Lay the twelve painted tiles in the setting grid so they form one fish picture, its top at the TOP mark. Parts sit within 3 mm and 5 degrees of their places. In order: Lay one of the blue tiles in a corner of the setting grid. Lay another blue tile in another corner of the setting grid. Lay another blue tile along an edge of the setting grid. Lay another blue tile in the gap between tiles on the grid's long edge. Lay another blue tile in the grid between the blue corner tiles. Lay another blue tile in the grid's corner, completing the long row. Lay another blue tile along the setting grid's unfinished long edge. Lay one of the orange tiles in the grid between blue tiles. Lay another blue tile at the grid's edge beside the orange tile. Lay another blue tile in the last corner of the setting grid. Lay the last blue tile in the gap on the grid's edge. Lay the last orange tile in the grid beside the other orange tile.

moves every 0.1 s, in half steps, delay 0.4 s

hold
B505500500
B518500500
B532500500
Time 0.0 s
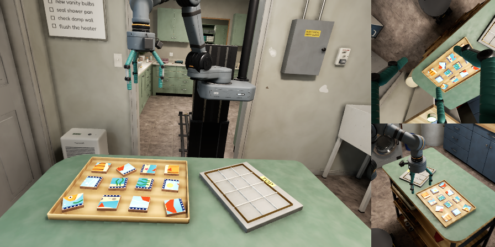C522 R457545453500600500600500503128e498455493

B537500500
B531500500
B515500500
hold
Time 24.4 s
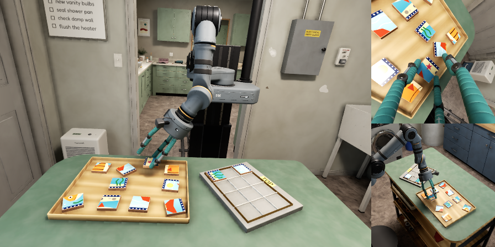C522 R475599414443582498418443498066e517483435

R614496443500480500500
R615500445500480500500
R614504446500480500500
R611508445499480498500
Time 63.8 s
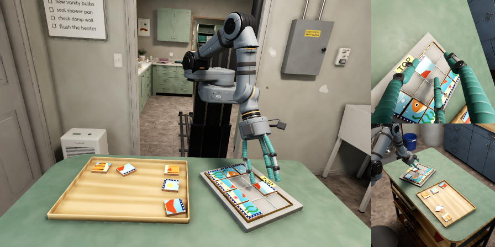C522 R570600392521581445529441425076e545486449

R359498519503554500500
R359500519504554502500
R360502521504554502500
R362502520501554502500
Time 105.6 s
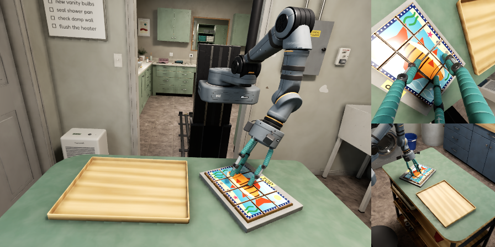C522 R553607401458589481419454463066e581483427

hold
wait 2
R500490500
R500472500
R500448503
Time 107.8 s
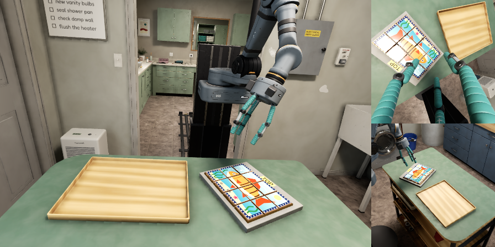C522 R552573413458589481419454463076e575457457

hold
hold
hold
hold
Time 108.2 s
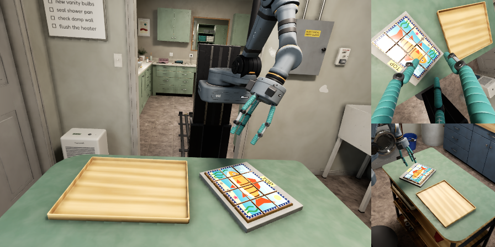C522 R552573413458589481419454463076e575457457

hold
hold
hold
hold
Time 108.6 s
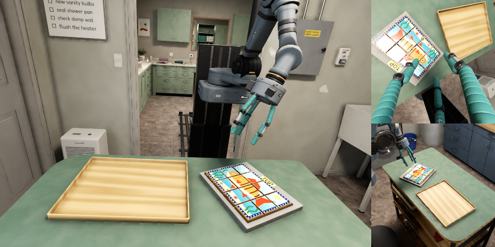C522 R552573413458589481419454463076e575457457

done
